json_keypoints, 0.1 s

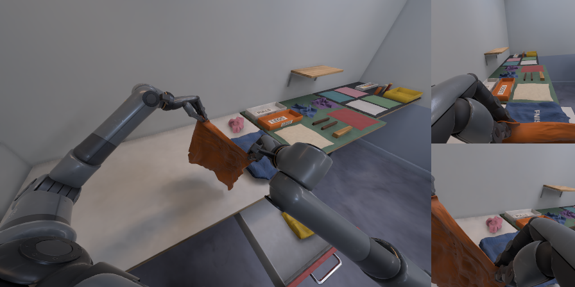R 508 17 1096, 20 48 -85, 98 -8 19, 0, tips 14 42 124, 24 49 124, 6 52 125, -13 48 121. L 610 225 1147, 8 -59 -80, -92 26 -28, 0, tips 15 -42 122, 24 -50 125, 6 -49 126, -13 -48 121. Base. Head 17 40. Camera 132 25 1449, 73 23 -64, 30 -96 0
{"right": {"points": [483.5, -40.1, 1198.9, 498.0, 18.1, 1094.5, 517.6, 16.4, 1098.2], "thumb": [14.1, 41.8, 123.7], "index": [23.6, 48.8, 124.4], "middle": [5.6, 52.4, 125.1], "ring": [-12.6, 47.8, 120.8]}, "left": {"points": [600.8, 295.8, 1242.9, 600.8, 227.6, 1143.7, 619.3, 222.3, 1149.3], "thumb": [15.0, -42.3, 122.2], "index": [23.7, -50.0, 124.8], "middle": [5.6, -49.3, 125.7], "ring": [-12.6, -48.0, 121.2]}, "base": [0.0, 0.0, 0.000], "head": [0.301, 0.698]}

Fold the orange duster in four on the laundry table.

{"right": {"points": [481.4, -38.1, 1217.8, 496.8, 7.6, 1107.5, 516.4, 6.4, 1111.5], "thumb": [22.9, 80.6, 101.5], "index": [21.7, 25.8, 111.6], "middle": [5.6, 39.3, 118.3], "ring": [-12.4, 48.4, 120.8]}, "left": {"points": [603.0, 290.7, 1224.2, 599.3, 224.9, 1123.5, 618.2, 218.8, 1128.8], "thumb": [22.0, -76.2, 103.0], "index": [21.7, -27.0, 112.8], "middle": [5.6, -36.2, 117.9], "ring": [-13.1, -47.8, 121.2]}, "head": [0.299, 0.700]}
